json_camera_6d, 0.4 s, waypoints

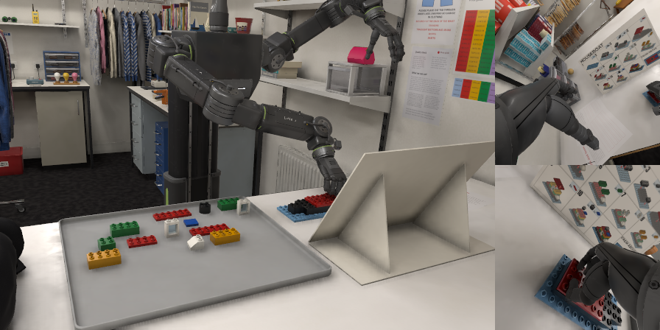R 248 94 1226, -5 96 29, 43 28 -86, 11, tips 14 23 91, 14 55 91, 5 37 63, -8 34 56, -18 33 50. L 402 -324 1283, -5 96 29, -59 -26 76, 81, tips 13 10 103, 18 -89 104, 3 -89 105, -11 -90 102, -24 -88 86. Base. Camera 471, 5 -95 -29
{"right": {"position": [0.248, 0.094, 1.226], "rotation": [0.900, -0.082, 0.428, 0.433, 0.285, -0.855], "gripper": 0.011, "thumb": [0.014, 0.023, 0.091], "index": [0.014, 0.055, 0.091], "middle": [0.005, 0.037, 0.063], "ring": [-0.008, 0.034, 0.056], "little": [-0.018, 0.033, 0.050]}, "left": {"position": [0.402, -0.324, 1.283], "rotation": [-0.804, 0.135, -0.579, -0.592, -0.263, 0.762], "gripper": 0.081, "thumb": [0.013, 0.010, 0.103], "index": [0.018, -0.089, 0.104], "middle": [0.003, -0.089, 0.105], "ring": [-0.011, -0.090, 0.102], "little": [-0.024, -0.088, 0.086]}, "base": [0.000, 0.000, 0.000]}

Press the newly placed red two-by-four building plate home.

{"right": {"position": [0.247, 0.109, 1.233], "rotation": [0.898, -0.081, 0.432, 0.436, 0.281, -0.855], "gripper": 0.011, "thumb": [0.014, 0.021, 0.090], "index": [0.014, 0.056, 0.092], "middle": [0.005, 0.037, 0.063], "ring": [-0.008, 0.034, 0.055], "little": [-0.018, 0.033, 0.050]}, "left": {"position": [0.403, -0.324, 1.283], "rotation": [-0.805, 0.136, -0.578, -0.592, -0.264, 0.762], "gripper": 0.081, "thumb": [0.013, 0.010, 0.103], "index": [0.018, -0.089, 0.104], "middle": [0.003, -0.089, 0.105], "ring": [-0.011, -0.090, 0.102], "little": [-0.024, -0.088, 0.086]}, "base": [0.000, 0.000, 0.000]}
